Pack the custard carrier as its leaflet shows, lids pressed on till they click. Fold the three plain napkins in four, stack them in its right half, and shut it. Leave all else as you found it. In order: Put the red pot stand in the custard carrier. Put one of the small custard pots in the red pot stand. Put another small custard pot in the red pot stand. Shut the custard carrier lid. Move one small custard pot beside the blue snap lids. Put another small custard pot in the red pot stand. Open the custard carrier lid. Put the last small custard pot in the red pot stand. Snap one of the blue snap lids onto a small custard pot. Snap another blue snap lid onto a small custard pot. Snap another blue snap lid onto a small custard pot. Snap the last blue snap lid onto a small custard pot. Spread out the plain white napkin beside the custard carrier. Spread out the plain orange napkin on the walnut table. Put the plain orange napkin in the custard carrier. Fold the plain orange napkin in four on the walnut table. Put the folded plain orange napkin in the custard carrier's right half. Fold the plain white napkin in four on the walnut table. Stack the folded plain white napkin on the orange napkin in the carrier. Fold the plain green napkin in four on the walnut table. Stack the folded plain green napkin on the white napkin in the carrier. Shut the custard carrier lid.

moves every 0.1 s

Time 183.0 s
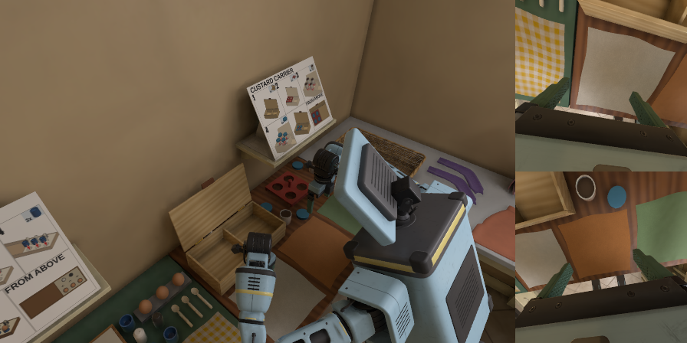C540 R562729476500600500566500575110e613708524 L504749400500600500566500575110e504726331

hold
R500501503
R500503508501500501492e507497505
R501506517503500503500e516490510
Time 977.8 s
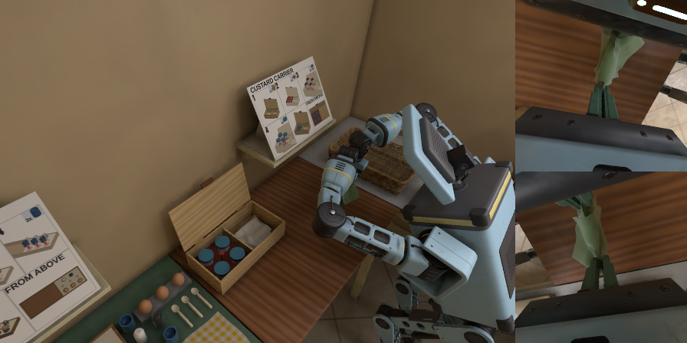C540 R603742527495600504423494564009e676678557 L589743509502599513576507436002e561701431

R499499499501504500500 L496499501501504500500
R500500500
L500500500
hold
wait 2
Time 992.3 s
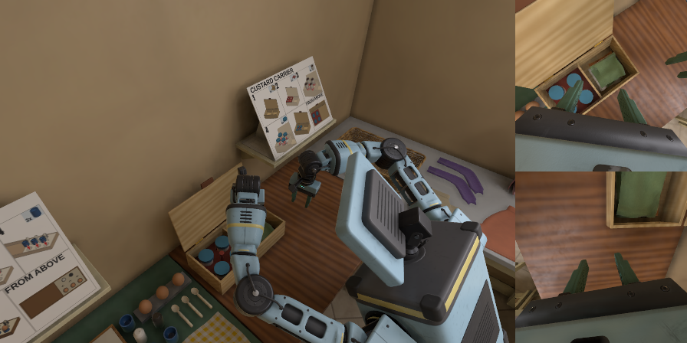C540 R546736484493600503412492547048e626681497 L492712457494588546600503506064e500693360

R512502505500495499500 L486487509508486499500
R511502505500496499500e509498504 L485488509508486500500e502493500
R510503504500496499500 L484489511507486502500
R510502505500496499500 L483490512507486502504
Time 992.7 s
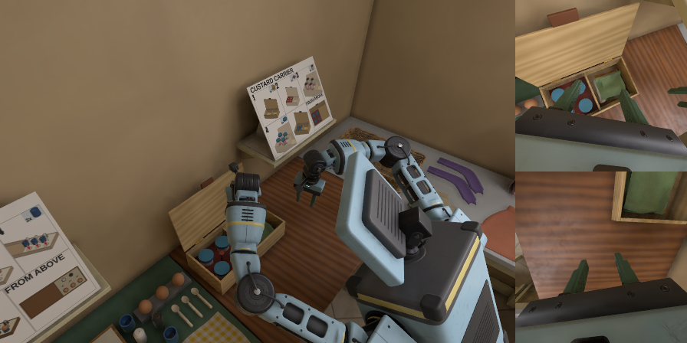C540 R550737486494600503409493541048e630681499 L485706461483582554596502528069e501691360

R510502505499496499500 L483492514508486503500
R509502504499497499500 L481492514508486504500
R508502503500497499500 L482492514507486504500
R509502504500496499500 L482492514507485504504
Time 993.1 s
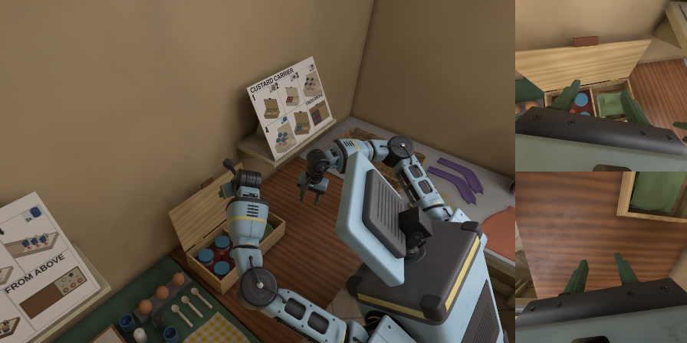C540 R554738488495600502407495536048e634682501 L477703467467575558588502548073e503690364

R509502504500496499500 L482493514507486504500
R508502504500497499500 L482494513507487503500
R507502503500497499500 L483497513506488503500
R506502502499497499500 L483500512504490503500e508498514
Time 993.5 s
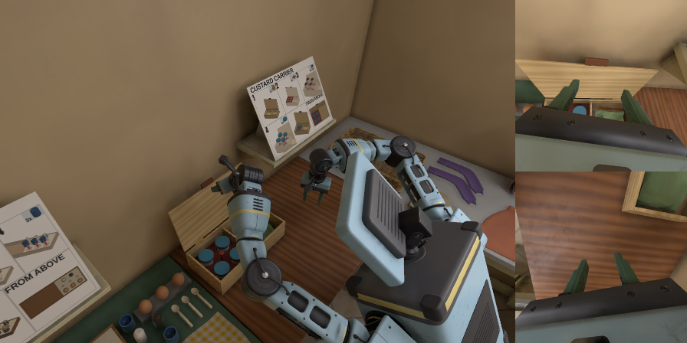C540 R558739490496600501405496531048e637683502 L469701473452567556576500565077e506689370

R505502502 L483503512503492503500e508500514
R504502502500498500500 L484504512503493502500e508503516
R503502501 L486507512502494502500e509504515
R502501501500499500500 L487506510502495502500
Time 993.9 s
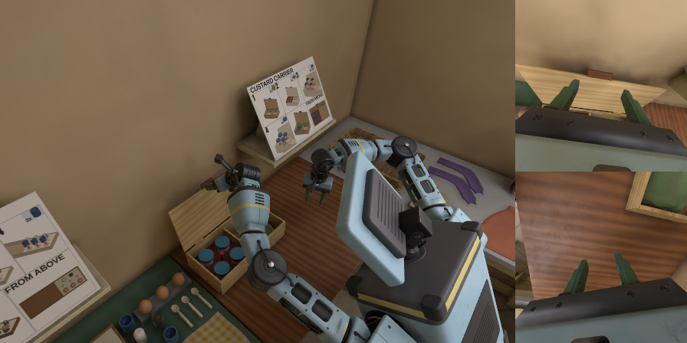C540 R560740491496600501404496528048e639684503 L462703478444563553569500573077e510690377

R502500501500499500500 L489506508502496501500
R502500501 L491505507501497501500
L494503505500498501500
L497502503
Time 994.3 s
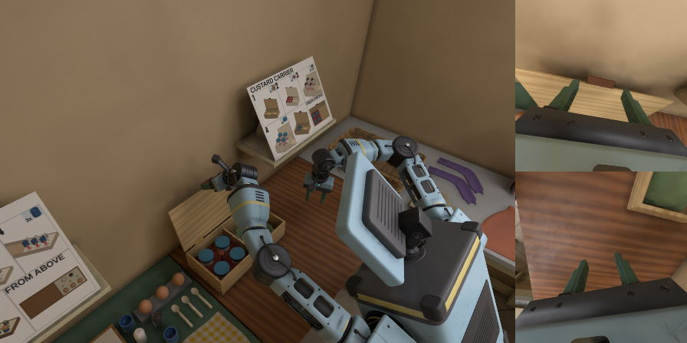C540 R561740491496600501404496527048e639684503 L458705481440562551565500576077e512691382

L498501501
L499501500501499500500
L500500500
L500500500500500500500
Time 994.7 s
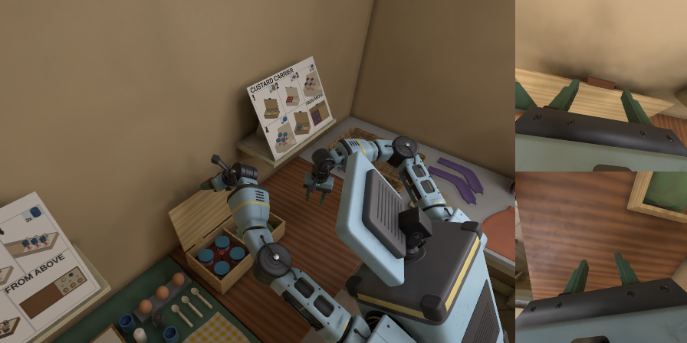C540 R561740491496600501404496527048e639684503 L458705482440561551564499577077e513692382

hold
hold
L499501501
L498503503
L496505505
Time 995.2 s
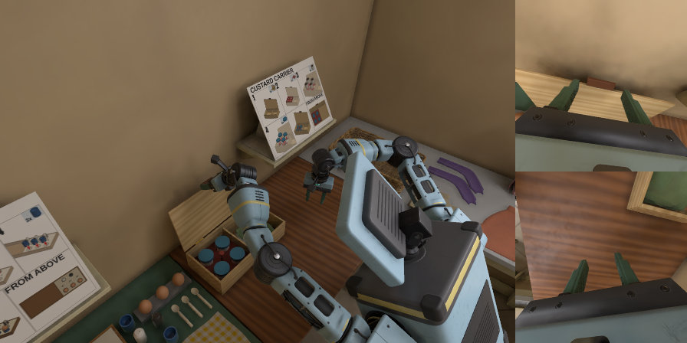C540 R561740491496600501404496527048e639684503 L457706483440561551564499577077e513692383

L493506506
L492508507
L493509507
L493508507
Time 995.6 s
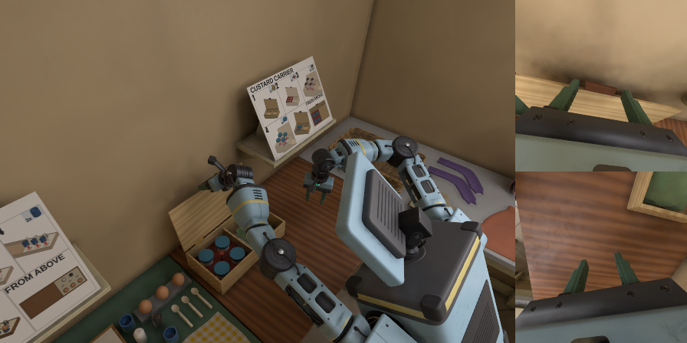C540 R561740491497600501404496527048e639684503 L454709485440561551564499576077e517694388

L493507506
L495505504
L497504503499500500500
L498502501
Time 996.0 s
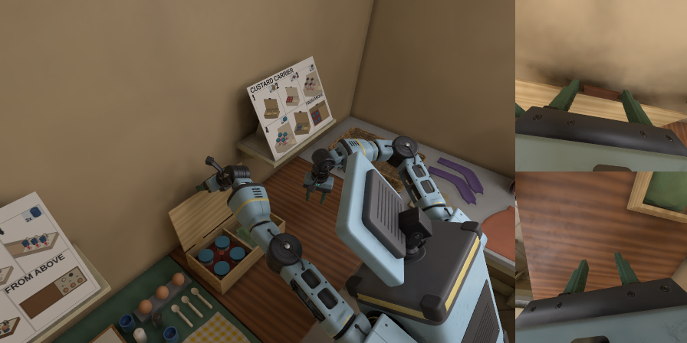C540 R561740491497600501404496527048e639684503 L452711487440562551565500576077e522696394

R501500500
hold
hold
L500500500500500500497
